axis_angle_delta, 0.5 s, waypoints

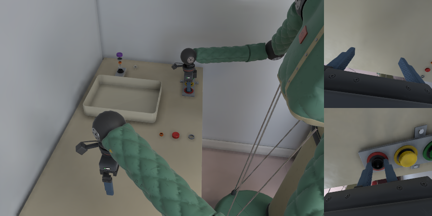R 496 -457 835, -12 0 -99, 0 -100 0, 29. L 716 368 1075, 0 0 -100, 0 -100 0, 110. Base. Camera 543 867 1803, 6 -75 -65, -99 -12 4

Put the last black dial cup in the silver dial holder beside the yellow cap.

right position: -0.3 0.0 -0.4; rotation: -0.01 -1.00 0.00 6.4; gripper: 1.5
left position: 0.0 0.0 0.0
base: 0.0 0.0 0.0
